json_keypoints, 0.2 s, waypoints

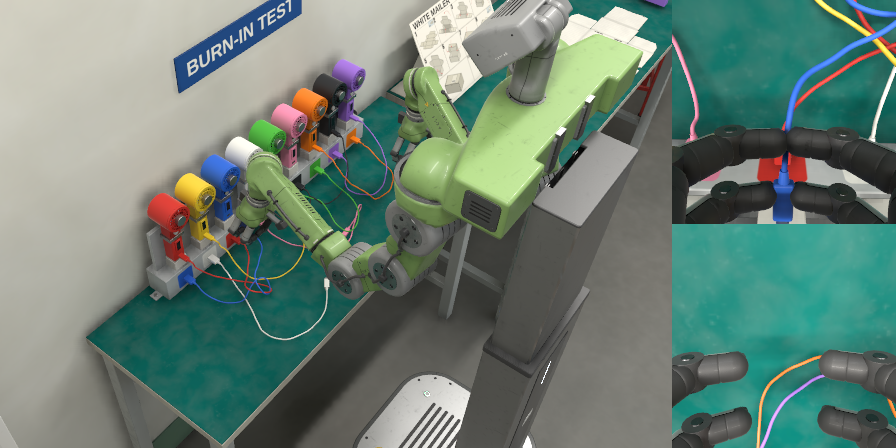R 423 -341 110, 0 0 -100, 0 100 0, 38, tips 19 -27 130, 18 27 130, -18 27 130, -18 -28 130. L 589 134 95, 24 0 -97, 1 100 0, 0, tips 19 7 130, 18 -6 129, -18 -12 131, -18 12 131. Base. Camera -345 1065 1531, 40 -55 -73, -79 -61 3
{"right": {"points": [422.9, -340.9, 229.9, 423.1, -369.9, 109.9, 423.3, -312.0, 109.8], "thumb": [18.7, -26.7, 130.4], "index": [18.4, 27.1, 130.5], "middle": [-18.4, 27.5, 130.3], "ring": [-18.4, -27.6, 130.3]}, "left": {"points": [559.9, 133.7, 211.9, 588.7, 143.5, 95.3, 588.5, 123.5, 95.3], "thumb": [18.9, 7.4, 130.0], "index": [18.4, -5.9, 128.7], "middle": [-18.4, -11.7, 131.4], "ring": [-18.4, 11.9, 131.4]}, "base": [0.0, 0.0, 0.000]}

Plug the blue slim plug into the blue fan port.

{"right": {"points": [423.5, -340.9, 229.6, 423.5, -370.0, 109.6, 423.8, -312.2, 109.5], "thumb": [18.6, -27.4, 130.1], "index": [18.4, 26.9, 130.4], "middle": [-18.4, 27.8, 130.5], "ring": [-18.4, -27.4, 130.3]}, "left": {"points": [578.5, 134.3, 212.0, 607.6, 144.2, 95.6, 607.2, 123.9, 95.5], "thumb": [18.7, -13.2, 112.5], "index": [18.4, 23.1, 102.5], "middle": [-18.4, 23.3, 101.0], "ring": [-18.4, -23.2, 100.2]}, "base": [0.2, 0.0, 0.000]}
